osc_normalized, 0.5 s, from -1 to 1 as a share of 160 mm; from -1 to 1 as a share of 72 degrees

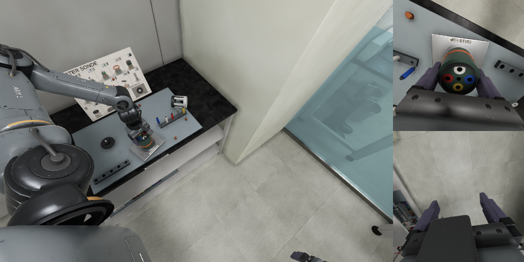R 454 -301 837, 0 0 -100, 0 -100 0, 94. L 200 544 881, -1 0 -100, -97 -23 1, 77. Base. Head 55 59. Camera 199 55 1625, 29 42 -86, 82 -58 0

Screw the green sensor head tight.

[0.000, 0.000, 0.000, 0.000, 0.000, 0.000, -1.00, 0.002, -0.001, -0.001, 0.000, 0.000, -0.073, -0.95, 0.000, 0.000, 0.000, 0.000, 0.000]
